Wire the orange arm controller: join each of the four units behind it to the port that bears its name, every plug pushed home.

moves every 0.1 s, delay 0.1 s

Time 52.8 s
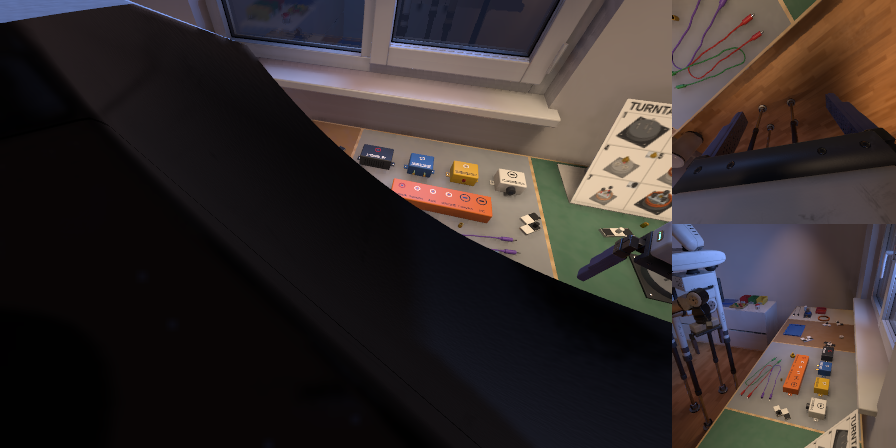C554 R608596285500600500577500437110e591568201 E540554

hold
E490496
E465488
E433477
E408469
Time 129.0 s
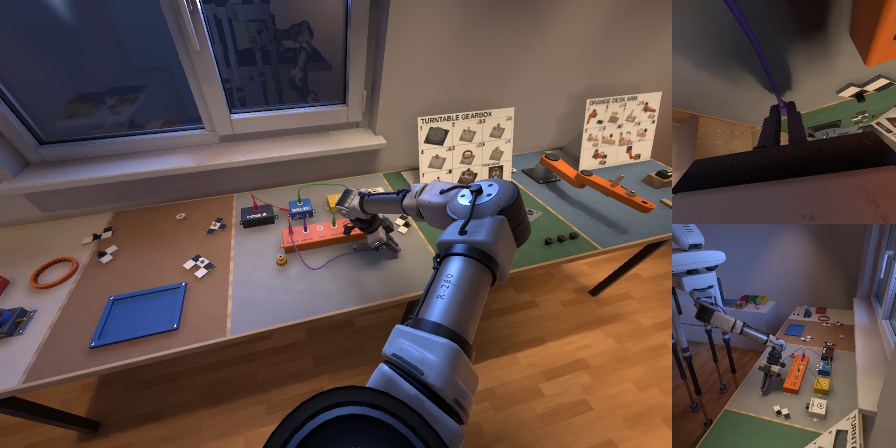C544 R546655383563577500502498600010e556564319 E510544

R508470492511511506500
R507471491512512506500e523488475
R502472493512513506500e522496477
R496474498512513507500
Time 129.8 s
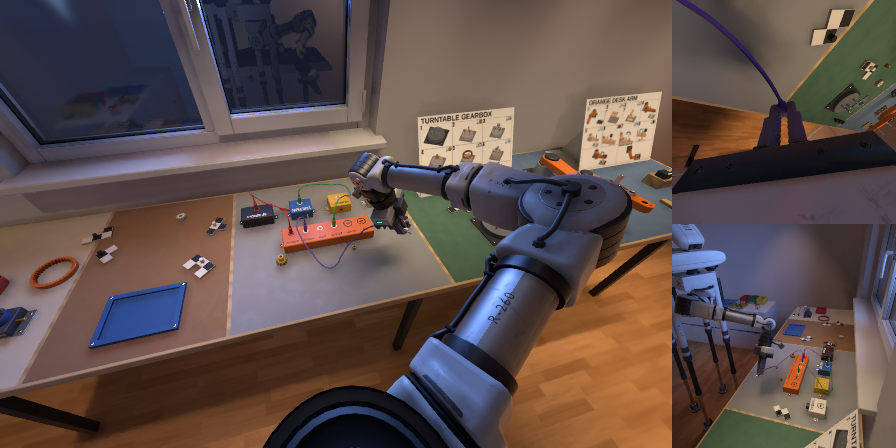C544 R545631380549586509539469587010e567553305 E510544

R475479511512513507500
R475479512513512506500
R475478512513512506500e498506505
R475478511513512507500
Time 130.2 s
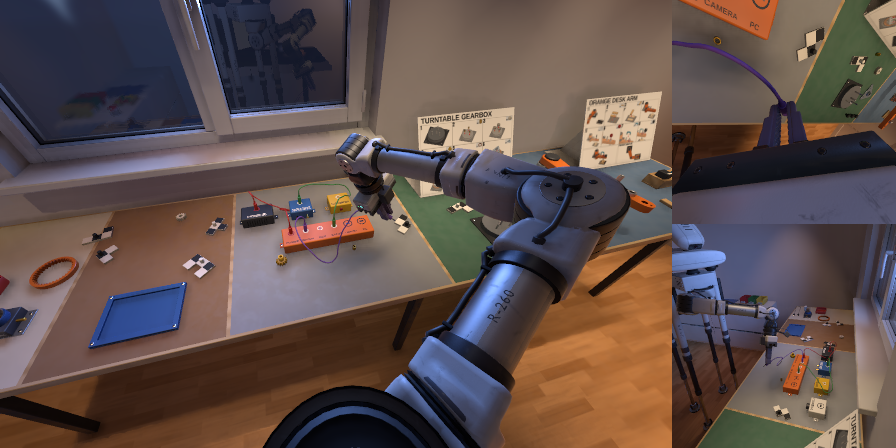C544 R533621385543589517557458570010e565552307 E510544

R475479512513512507500
R475480512512513507500
R477484515512513507500
R480490520513512506500
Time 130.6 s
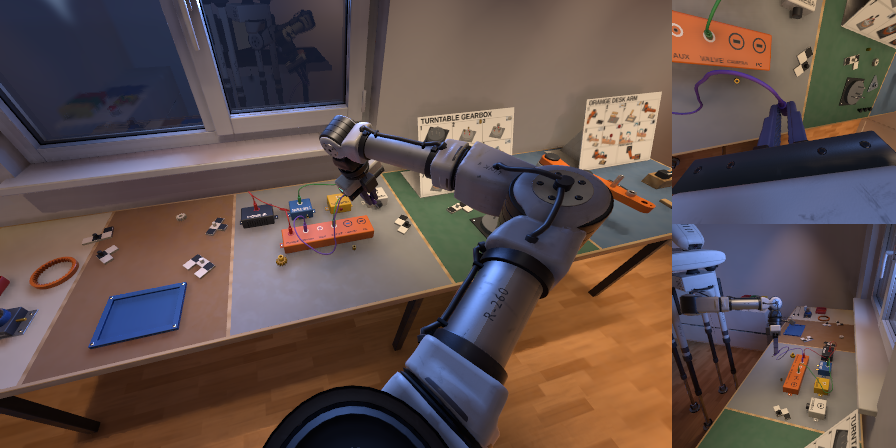C544 R523612390538589526574454549010e563553310 E510544

R482498525513512506500e488503512
R483504528513512507500
R485507530513512507500
R485508531513512507500
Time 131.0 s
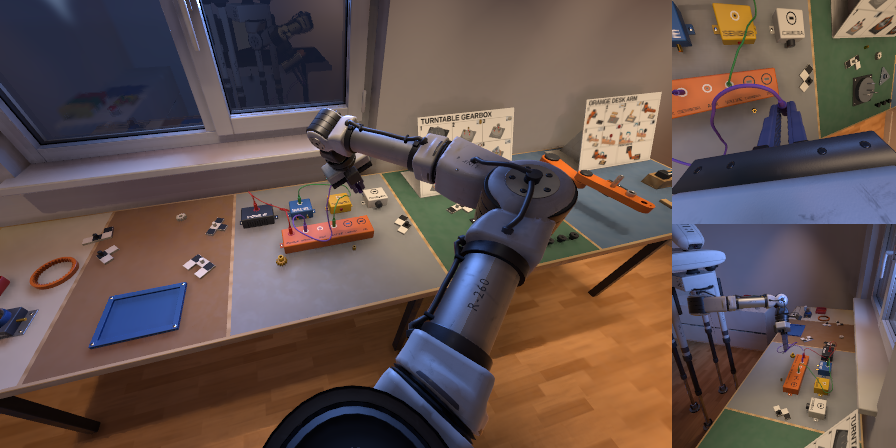C544 R514610400535587536586455525010e558555315 E510544

R485508531513512506500
R485508531513512506500e482511515
R486508531513513506500e481510514
R486508531513512507500e481512514
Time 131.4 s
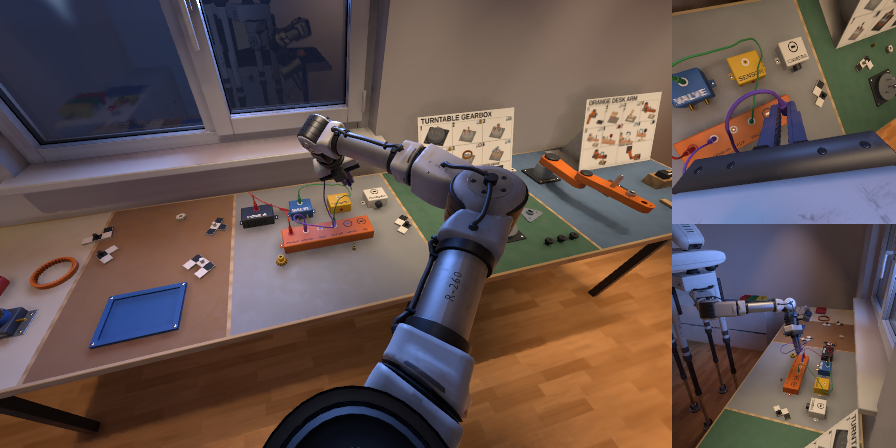C544 R508614414534582545592461501010e551561322 E510544

R486509531513512507500
R488509530514512506500
R490513528514512506500
R494516527513512507500
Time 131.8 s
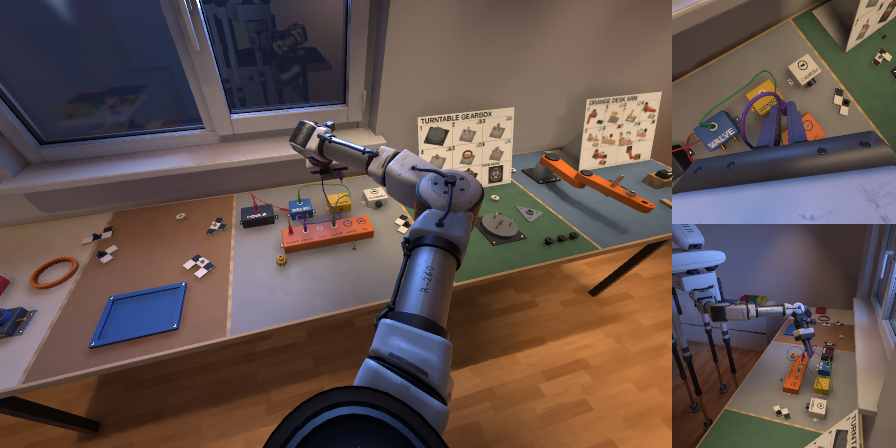C544 R502618427536576554593473476010e542567328 E510544

R497520526513512507500
R500523524513512506500e483518508
R501526521512511505500
R501527518510510505500
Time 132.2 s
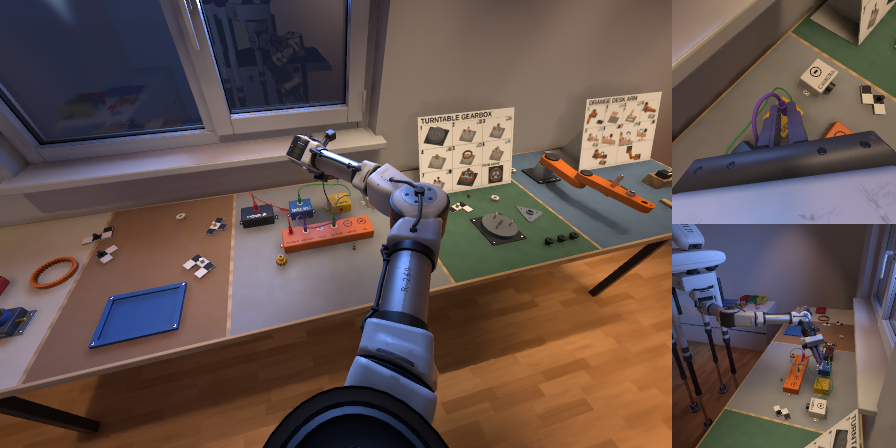C544 R500626438539569561589489455010e534575332 E510544

R501529513507507504500
R500528508505504502500
R500524503
R500518500e498508500
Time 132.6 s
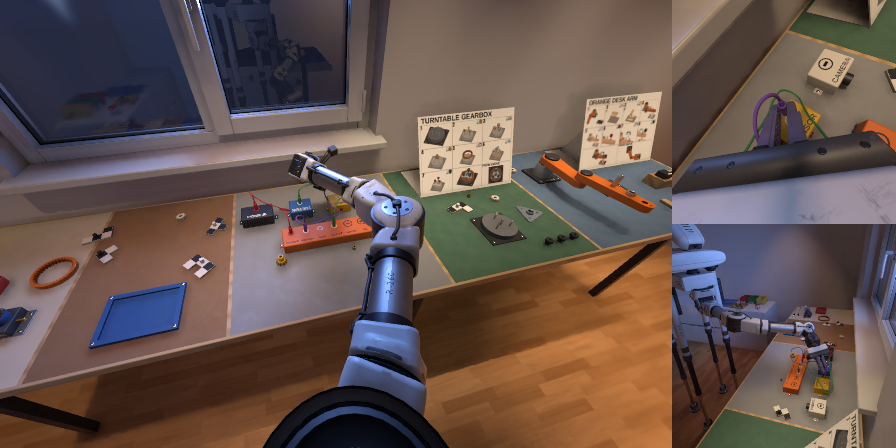C544 R500638444542565564583500445010e527585334 E510544

R500510499e499502500
R500504500
hold
hold
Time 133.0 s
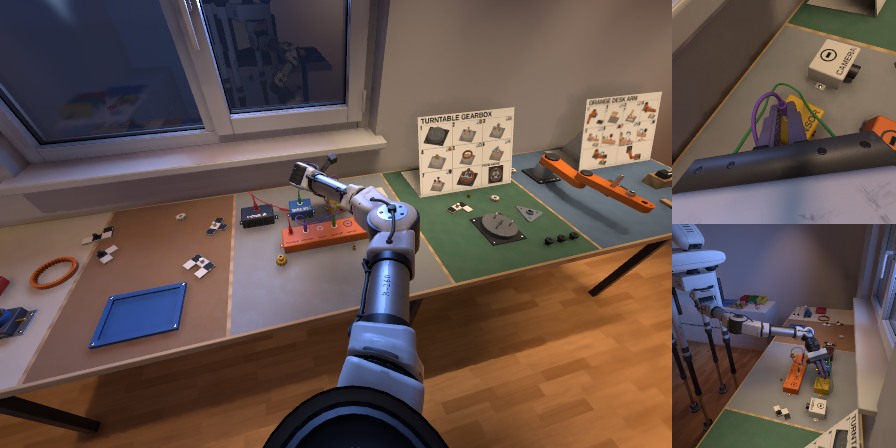C544 R500643444542564564583500445010e527587334 E510544

hold
hold
R501503500
R501506500
R501508500
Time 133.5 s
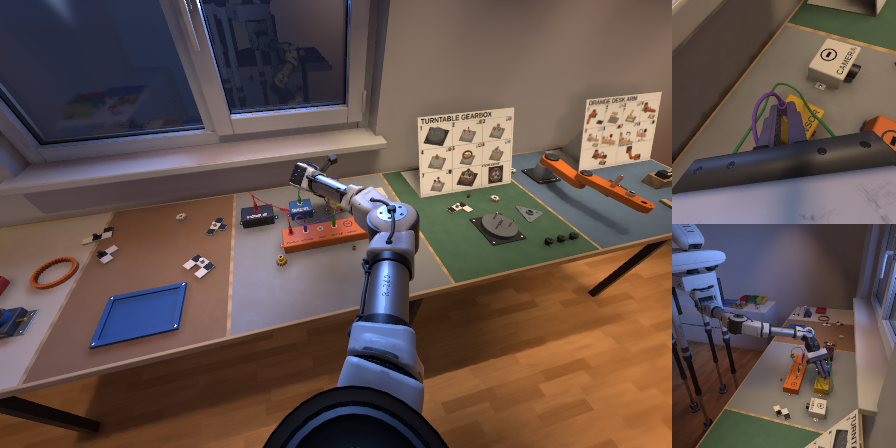C544 R500644444542564564583500445010e527587334 E510544

R500509500
R500509500
R500509500
R500511500
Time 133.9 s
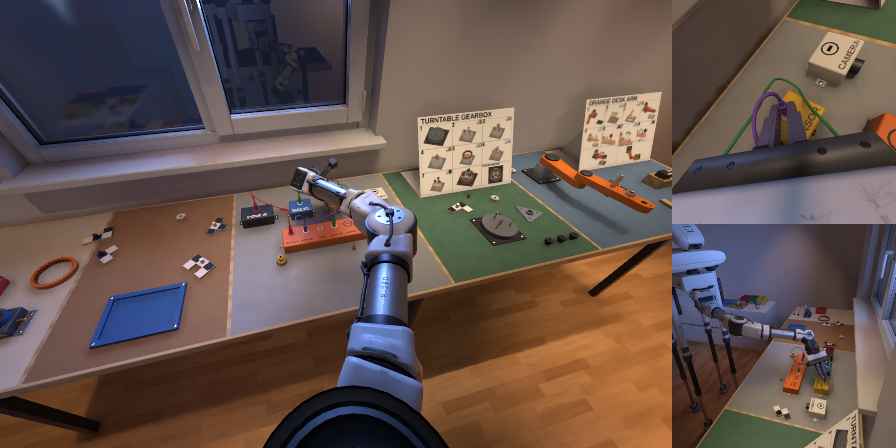C544 R500648444542564564583500445010e526590334 E510544

R500512499
R500511499
R500512499
hold
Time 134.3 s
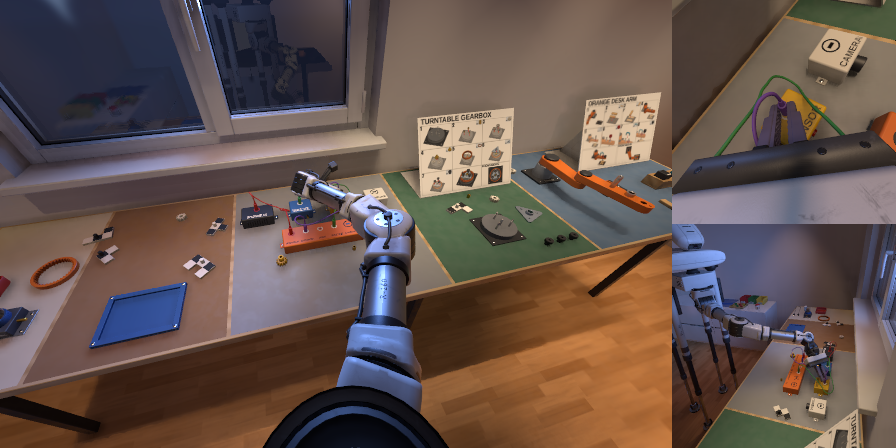C544 R501650445543563565583500445010e526591334 E510544

R500508500
hold
hold
R500504500
R499501500
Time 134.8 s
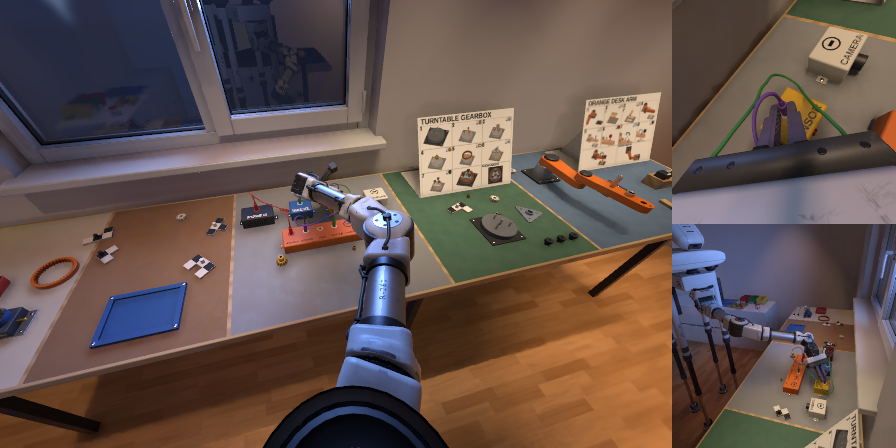C544 R501651445543563565583500445010e525592334 E510544

R499499500
R499498500
hold
hold
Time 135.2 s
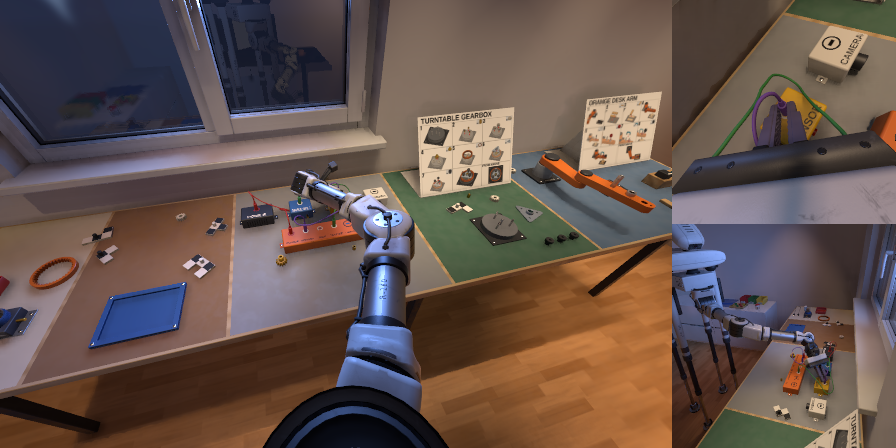C544 R500650444543564564583500445010e525592334 E510544

R499500500500500500520
R499502499e500497500
hold
hold
R499502500
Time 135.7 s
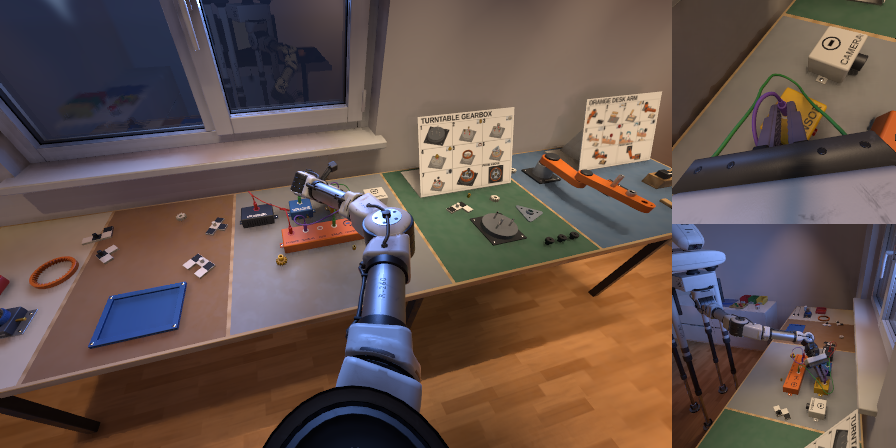C544 R500650444543564564583500445013e525590334 E510544

hold
hold
hold
R498496496
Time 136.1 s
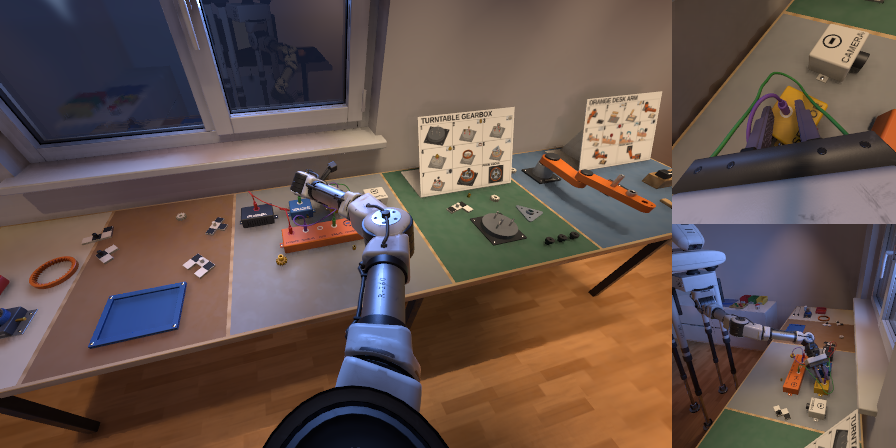C544 R500651444543564564583500445030e525590334 E510544

R494491491
R489483484
R486477478
R483473474
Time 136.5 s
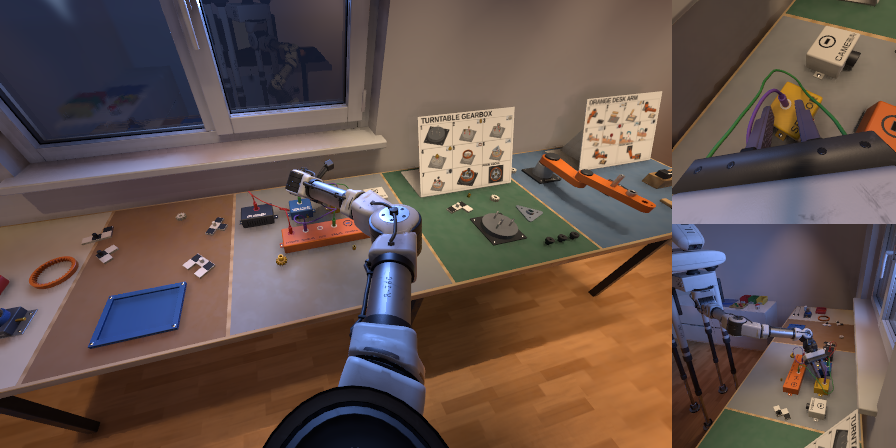C544 R497645439542564564583500445030e528588334 E510544

R482470473e511479497
R482466473499500500500e509477498
R484464474498499500500e508477497
R487470474497496499500e510480496
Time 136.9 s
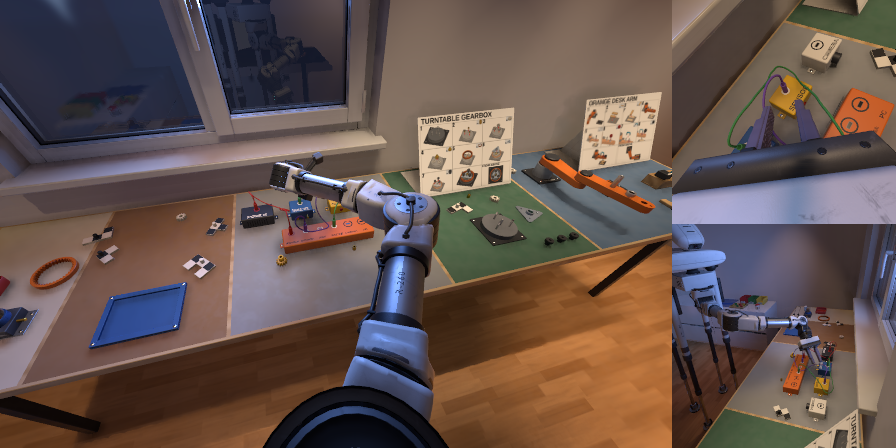C544 R489632427542565564584500445030e533581333 E510544

R489477474495493497500e512481494
R491486473492489496500
R493493471490486495500
R494497470489485495500
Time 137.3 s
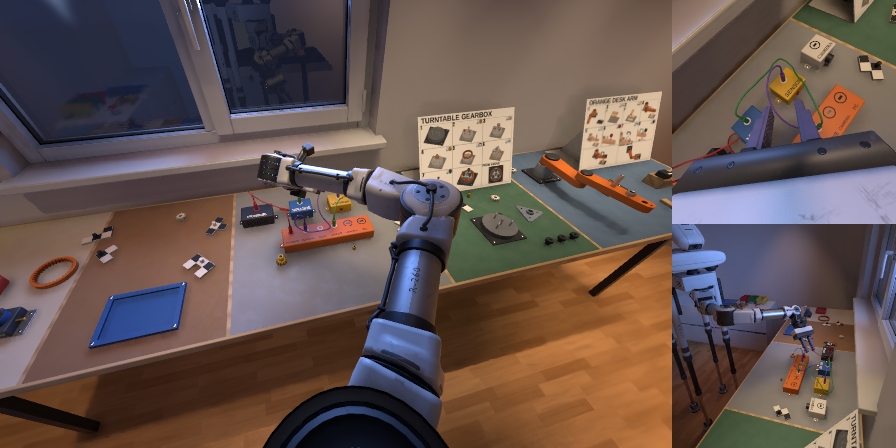C544 R485623416536568564590492457030e538572330 E510544

R493497470489485495500e514488492
R493498470489485495500e512486492
R493498470489485494500
R494498469488485494500
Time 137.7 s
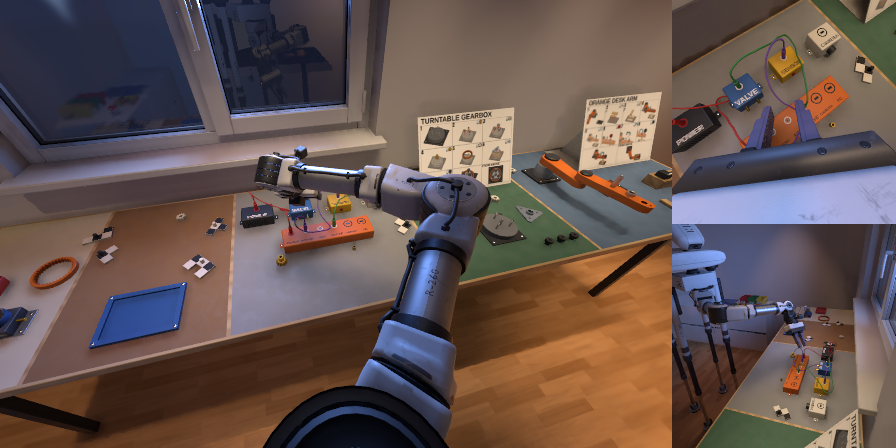C544 R482622403528575560596479481030e545567326 E510544

R494497469488485495500
R494497470489486495500e509490493
R494498469489486495500e506489494
R494498469489485495500e506491494
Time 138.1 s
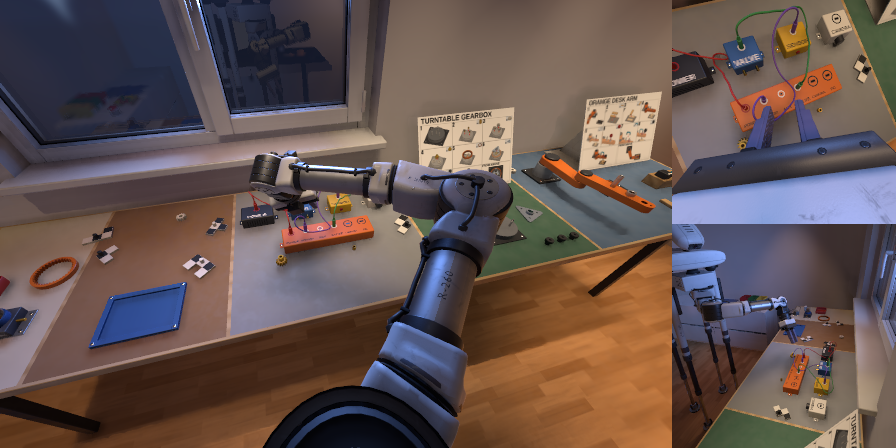C544 R479621389522582553595470507030e549563323 E510544

R494497469489485495500e507493494
R494497469489485495500e505493495
R494498469489485495500e503494496
R494500469489485495500e502495497
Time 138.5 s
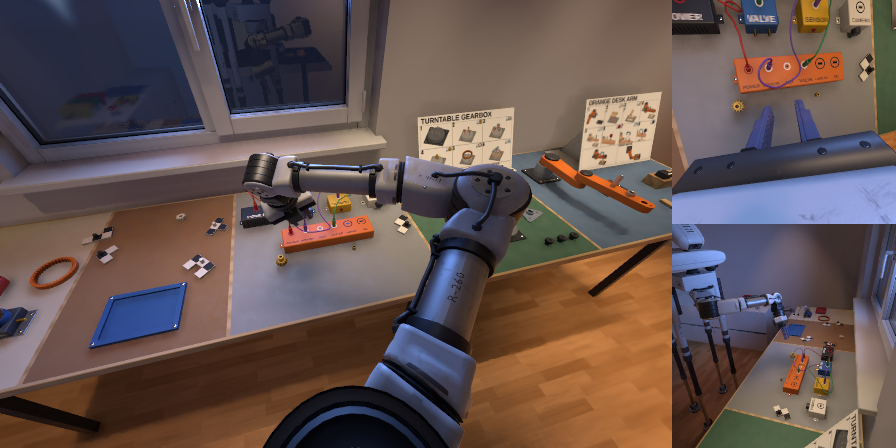C544 R477619375518588543588466533030e552560321 E510544

R494501469489485495500
R494502469489486495500
R495504469489486495500
R495505469489485495500e497498501
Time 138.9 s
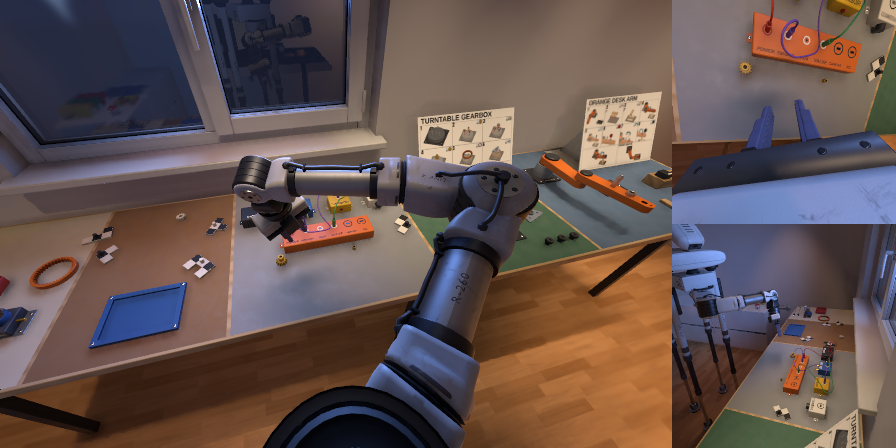C544 R474620362516593533575467557030e553558320 E510544

R495505469489485495500
R494504469489485495500
R494504469489485495500
R495504469490485494500
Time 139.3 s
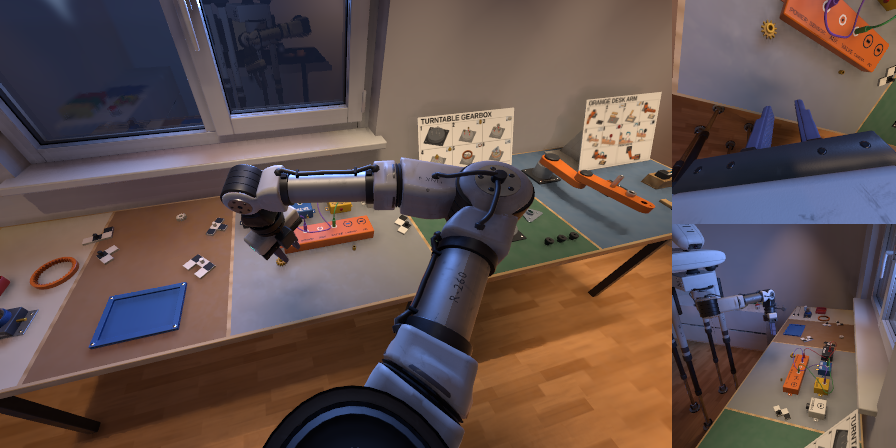C544 R472622348517596521557473577030e552558320 E510544

R495504468490485495500e492499504
R496504468489486495500e491500505
R496503469489486495500e490501506
R495504469489485495500e488501507
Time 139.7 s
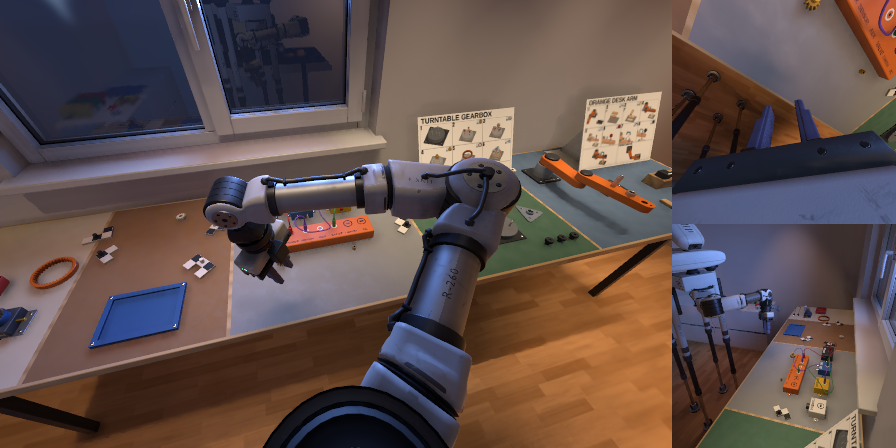C544 R470623334522597511536482591030e549559322 E510544

R496504469489485495500e487502507
R496503471490486495500e487504508
R497502474491487495500e487505508
R497502480493491496500e489499506
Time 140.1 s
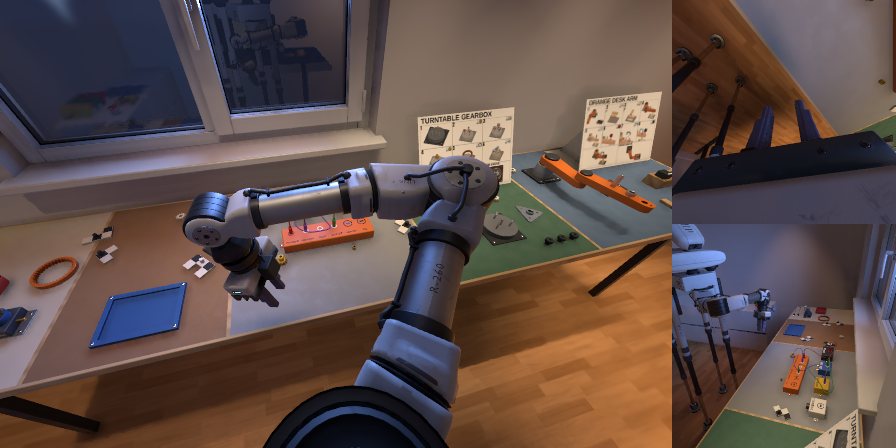C544 R469625321528596502514494599030e543559326 E510544

R498502487495494498500e492493502
R499501494
hold
R500500500
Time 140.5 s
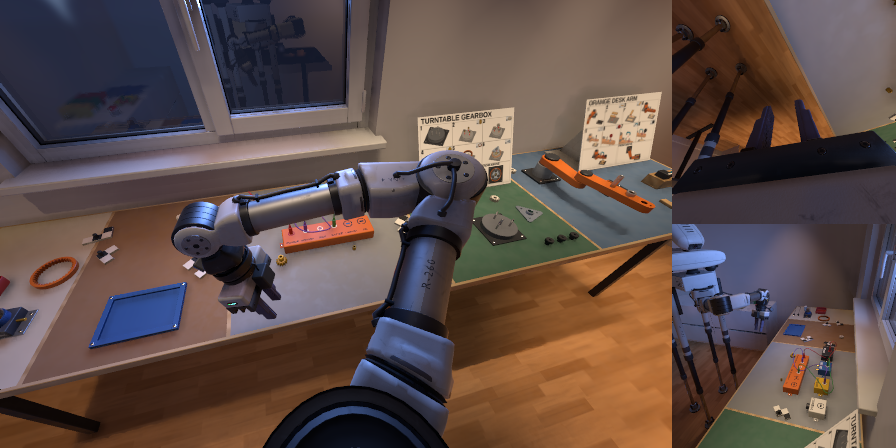C544 R468625316530595498506500600030e540558327 E510544

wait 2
B500502501
B500505503
B500509504
B500512506
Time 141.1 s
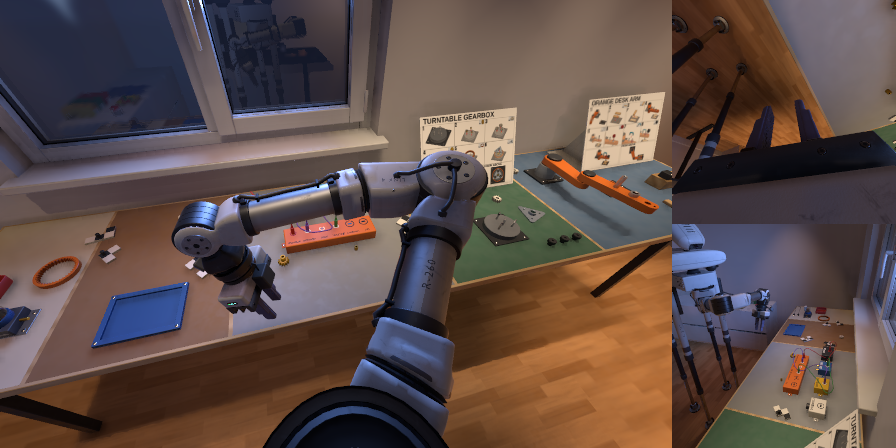C544 R468625316530595498506500600030e540558327 E510544

B500516508
B500519510
B500523511
B500526513
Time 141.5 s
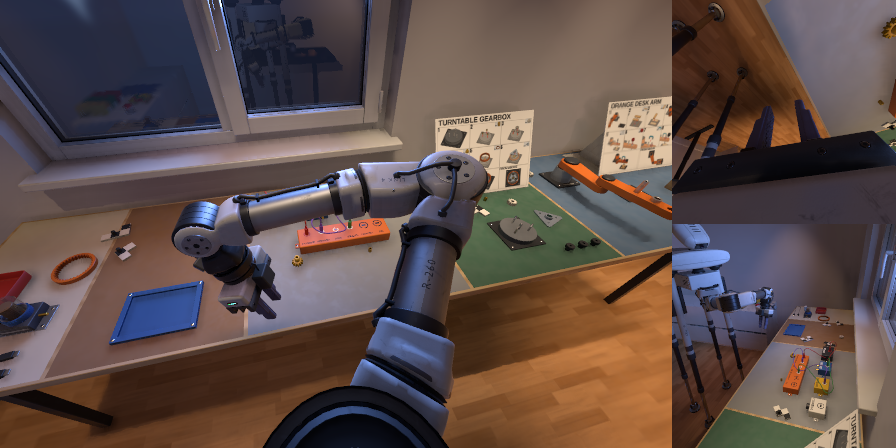C544 R468625316530595498506500600030e542558326 E510544

B500529514
B500531516
B500533517
B499536518
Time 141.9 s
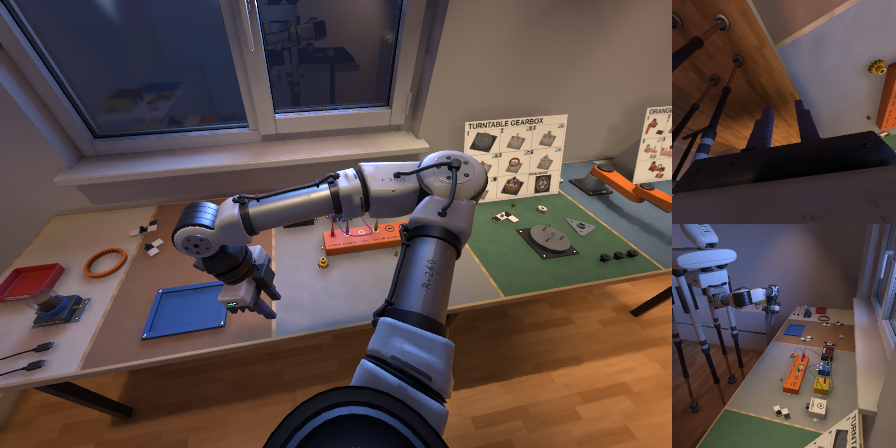C544 R468625316530595498506500600030e543558326 E510544

B499538519
B500540520
B500541521
B499543522
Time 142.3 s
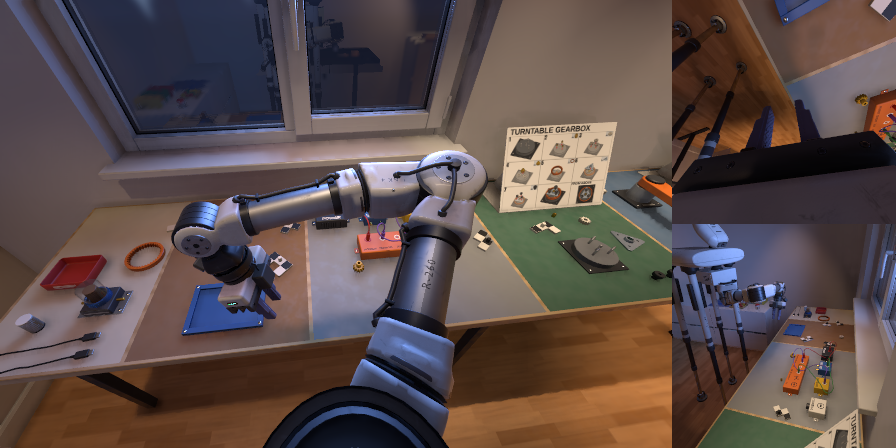C544 R468625316530595498506500600030e543558326 E510544

B499544522
B499544522
B500544523
B500545523
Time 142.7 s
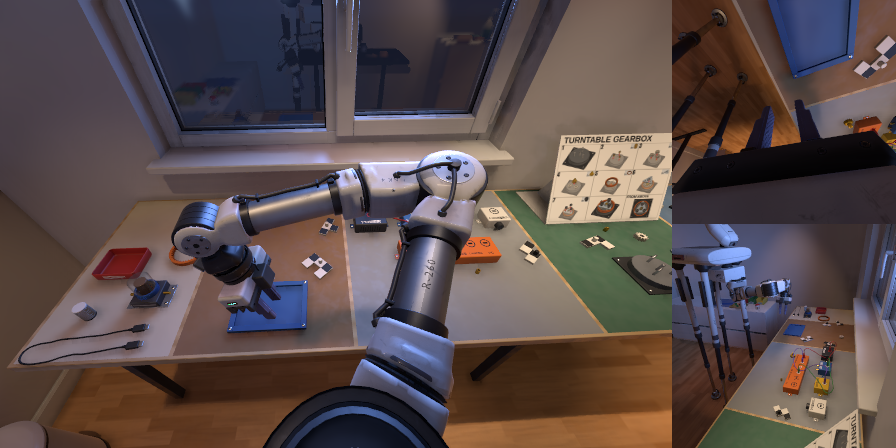C544 R468625316530595498506500600030e543558326 E510544

B499545523
B499544522
B500543522
B500542521
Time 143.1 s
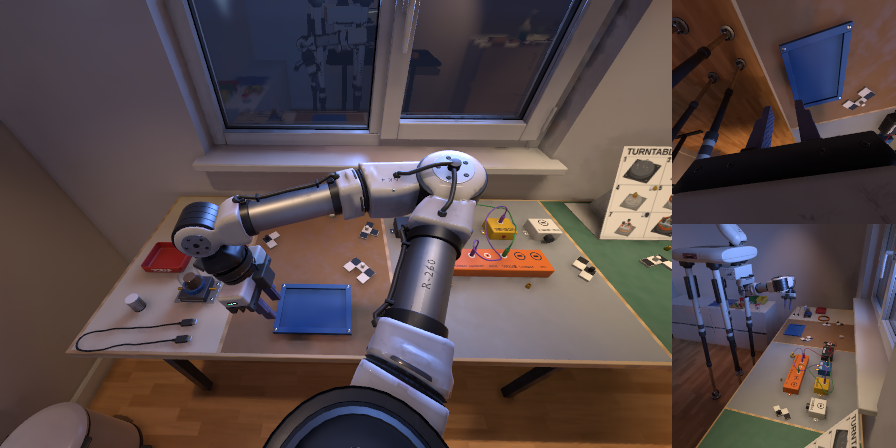C544 R468625316530595498506500600030e543558326 E510544

B499540520
B499539520
B500537519
B500535518
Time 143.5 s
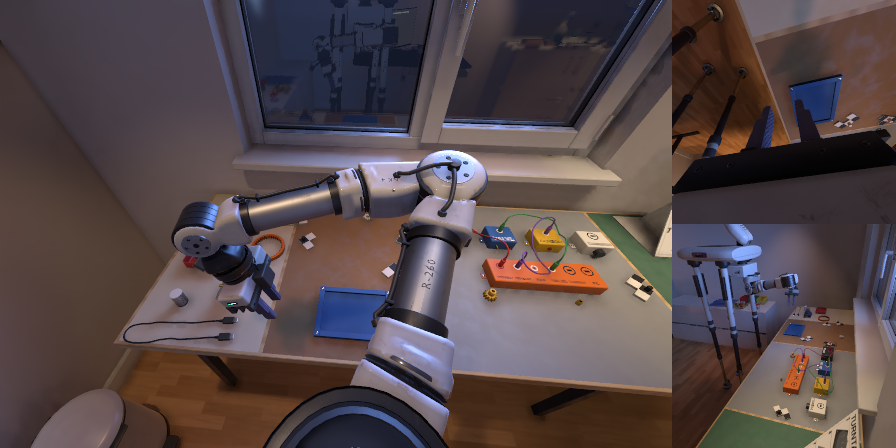C544 R468625317530595498506500600030e543558326 E510544

B500532516
B500530515
B500527513
B500524512
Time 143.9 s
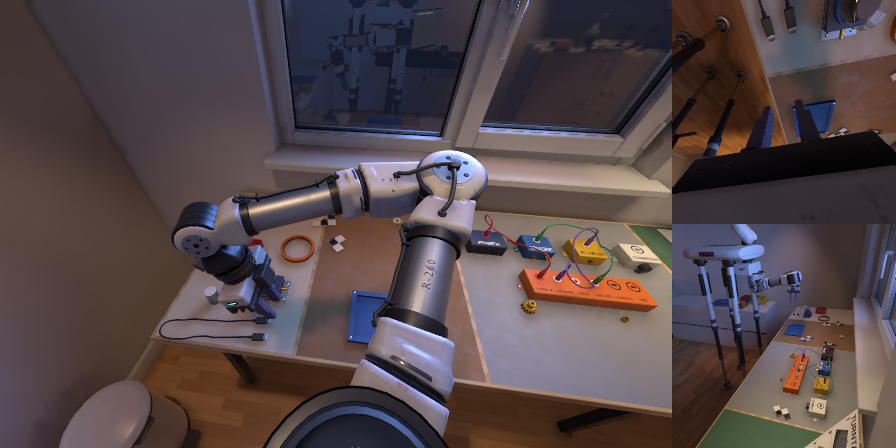C544 R468625316530595498506500600030e542558326 E510544

B500521511
B500518509
B500514507
B500510505
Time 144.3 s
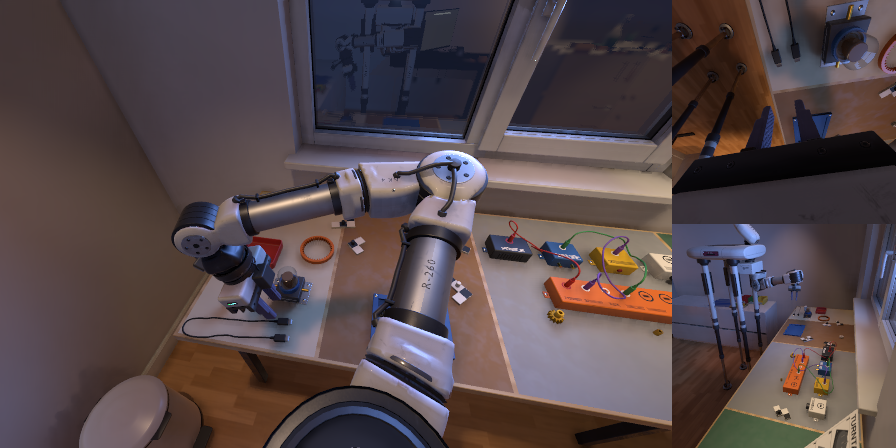C544 R468625316531595498506500600030e541558327 E510544

B500507504
hold
hold
hold
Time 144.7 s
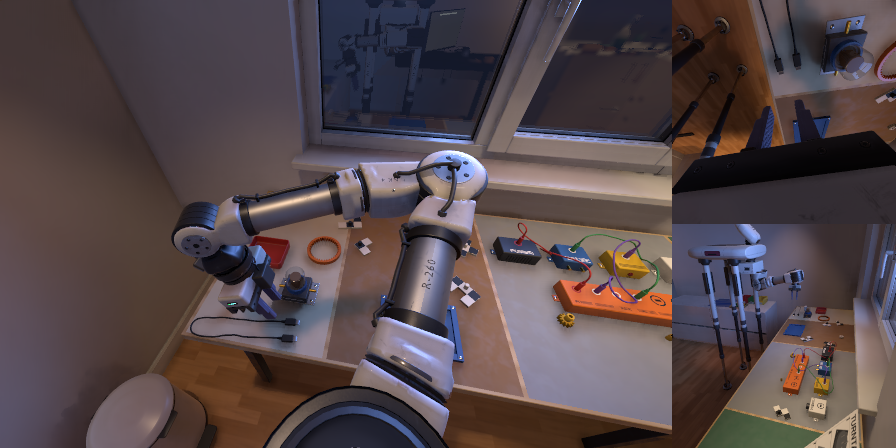C544 R468625316531595498506500600030e540558327 E510544

R501504500500500498518
R500509500500500494500
R501516500499499490500
R502522499499499486500e468502512
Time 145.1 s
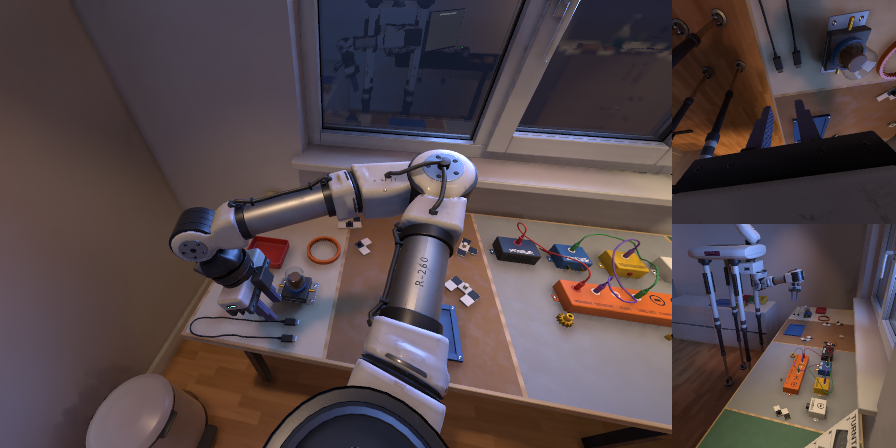C544 R468628316536593498506500600030e537558328 E510544

R502526499499499484500e458494511
R501527500499499484500e455495510
R501526500499499486500e461505509
R501525499499499489500e468507507
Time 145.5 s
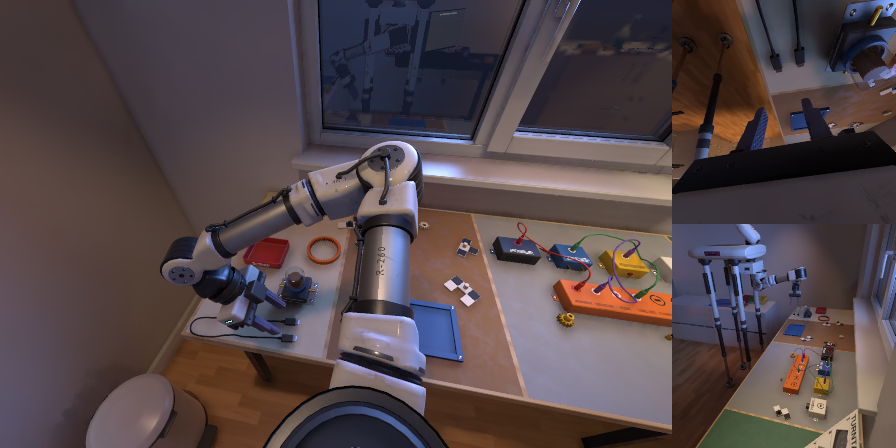C544 R469640316557582497505500600048e521558333 E510544

R501521499500499493500e473499503
R500516500500500497500e483498501
R500509500e495504501
R500505500e500504501
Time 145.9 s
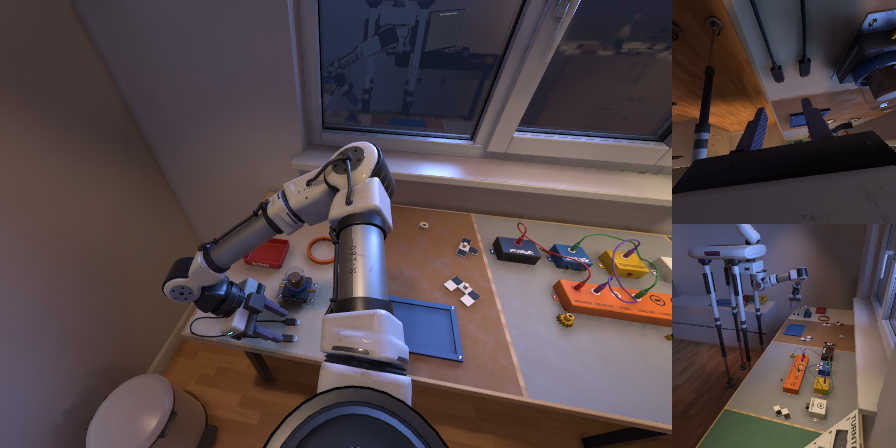C544 R469648316564576497504500600048e510559335 E510544

hold
hold
hold
R501504500500500500482
R501510500
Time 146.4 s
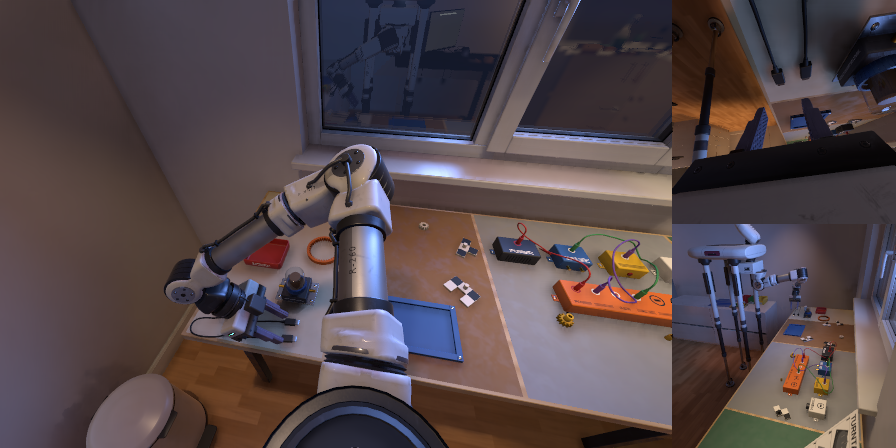C544 R469649316564577497504500600048e509560335 E510544

R502518500
R502522500
R502521500
R501519500
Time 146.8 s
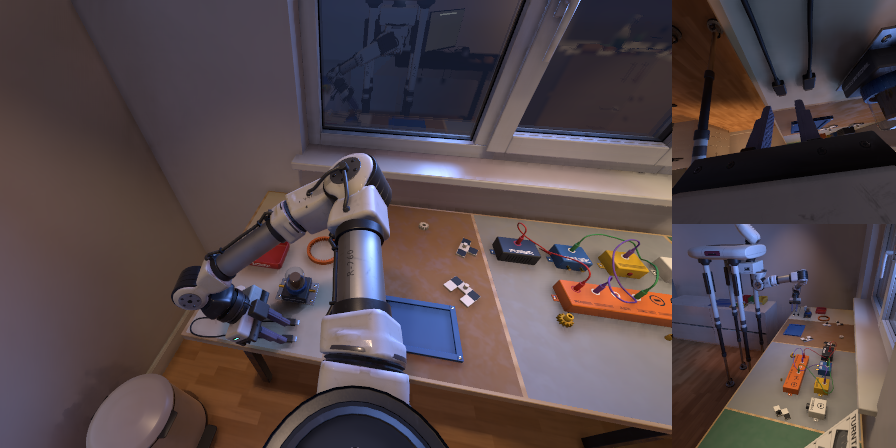C544 R470656316564577497504500600030e509565336 E510544

R500514500
R500510500e494503500
R500505500e497500500
R500503500
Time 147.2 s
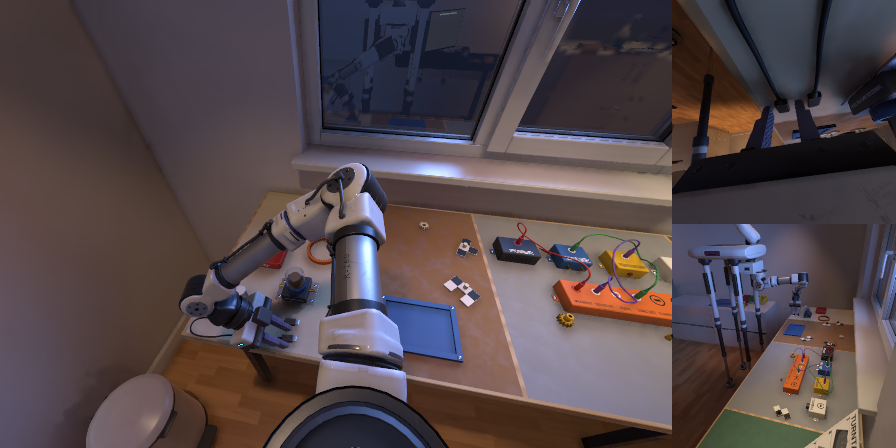C544 R470662316564577497504500600030e507569337 E510544

hold
hold
R500502500500500500470
R500500500
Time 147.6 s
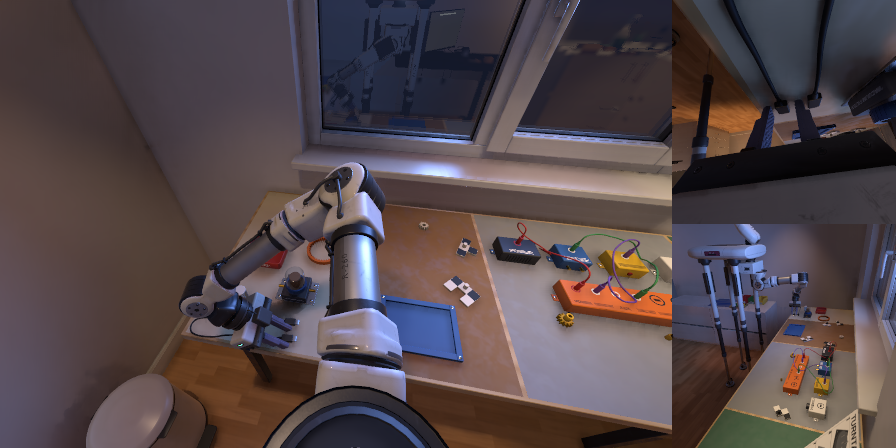C544 R470662316565576497504500600030e507569337 E510544

R500500500500500501500
hold
hold
hold
